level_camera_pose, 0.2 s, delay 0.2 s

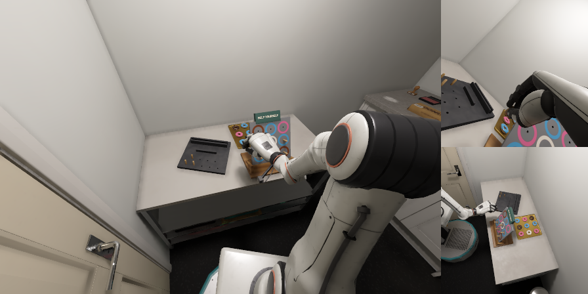R 142 602 605, -24 75 62, -41 -66 64, 0, tips 22 56 176, 34 76 178, 9 75 178, -14 58 85, -30 57 77. Base. Head 8 45. Camera 799, 0 70 71, 100 0 0
R535650401476575562459434564000t500500500i500500500m500500500r500500500l500500500 B500500500 E500500

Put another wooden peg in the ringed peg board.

R555648397479556580455422543000t500503499i500498499m500499499l501500500
